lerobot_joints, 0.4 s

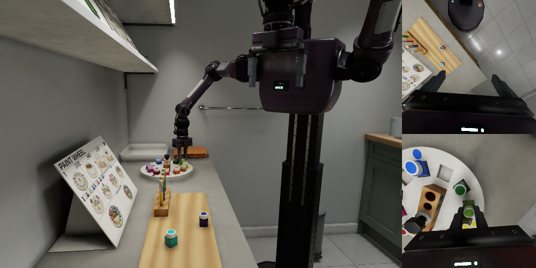R joints 80 120 -132 90 -39 6 -15, 74 -624 66, 1 1 -100, -97 26 -1, 25. L joints 141 15 -123 90 -75 48 156, 490 82 486, 0 0 -100, 0 100 0, 110. Torso joints 857. Base. Camera 1091 334 470, -77 -62 -18, -63 78 1
{"right_j1.pos": 80.4, "right_j2.pos": 120.0, "right_j3.pos": -131.8, "right_j4.pos": 89.8, "right_j5.pos": -39.4, "right_j6.pos": 5.5, "right_j7.pos": -14.8, "right_grip.pos": 23, "left_j1.pos": 140.7, "left_j2.pos": 15.4, "left_j3.pos": -122.6, "left_j4.pos": 89.9, "left_j5.pos": -75.5, "left_j6.pos": 48.3, "left_j7.pos": 156.3, "left_grip.pos": 100, "t1.pos": 856.7, "forward.pos": 0.0, "left.pos": 0.0, "turn_left.pos": 0.0}

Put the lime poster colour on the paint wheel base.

{"right_j1.pos": 81.7, "right_j2.pos": 118.5, "right_j3.pos": -134.6, "right_j4.pos": 88.3, "right_j5.pos": -37.6, "right_j6.pos": 5.9, "right_j7.pos": -14.4, "right_grip.pos": 0, "left_j1.pos": 140.7, "left_j2.pos": 15.4, "left_j3.pos": -122.6, "left_j4.pos": 89.9, "left_j5.pos": -75.5, "left_j6.pos": 48.3, "left_j7.pos": 156.3, "left_grip.pos": 100, "t1.pos": 856.7, "forward.pos": 0.0, "left.pos": 0.1, "turn_left.pos": 0.0}
